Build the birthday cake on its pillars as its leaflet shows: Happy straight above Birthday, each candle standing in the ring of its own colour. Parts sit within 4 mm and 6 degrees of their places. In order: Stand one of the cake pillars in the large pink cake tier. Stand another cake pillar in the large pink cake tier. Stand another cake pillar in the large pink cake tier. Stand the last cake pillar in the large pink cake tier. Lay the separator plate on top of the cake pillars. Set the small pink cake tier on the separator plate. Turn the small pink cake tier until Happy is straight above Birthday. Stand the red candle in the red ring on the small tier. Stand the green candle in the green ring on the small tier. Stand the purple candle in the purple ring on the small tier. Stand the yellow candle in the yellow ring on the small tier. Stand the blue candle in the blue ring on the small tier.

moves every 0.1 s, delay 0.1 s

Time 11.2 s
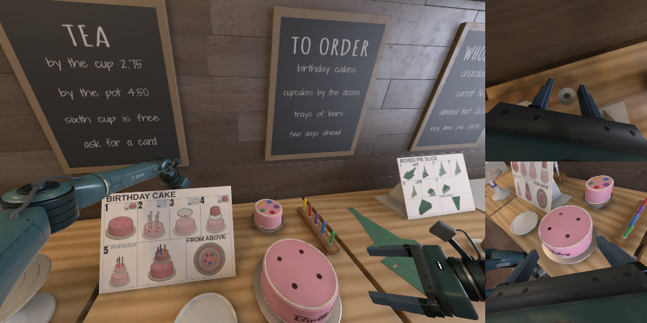C524 R572595309432557545555500583110e614600219 L433611406515588544595500467046e407551309

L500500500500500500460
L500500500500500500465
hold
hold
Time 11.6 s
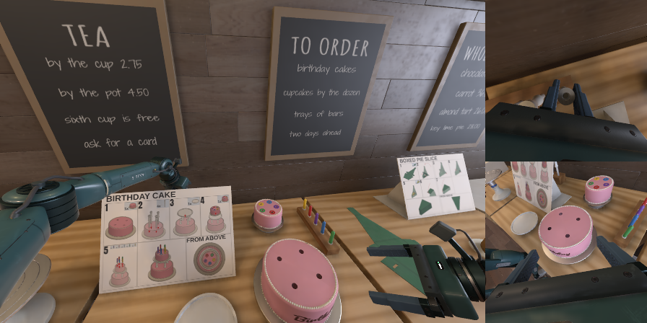C524 R572595309432557545555500583110e614600219 L433611406515588545595500468025e407551309

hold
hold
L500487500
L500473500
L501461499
